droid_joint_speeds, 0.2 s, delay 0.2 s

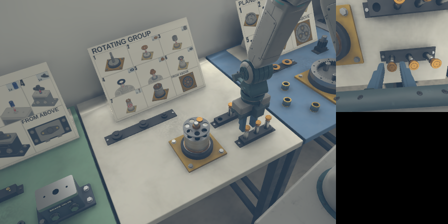R joints 3 29 -6 135 9 17 -6, 407 -51 82, 0 0 -100, -19 -98 0, 31. Torso joints 586. Camera 51 473 746, 61 -38 -69, -60 -79 -10

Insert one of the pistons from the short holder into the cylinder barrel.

[0.00, 0.00, 0.00, 0.00, 0.00, 0.00, 0.00, 1.00, 0.000]
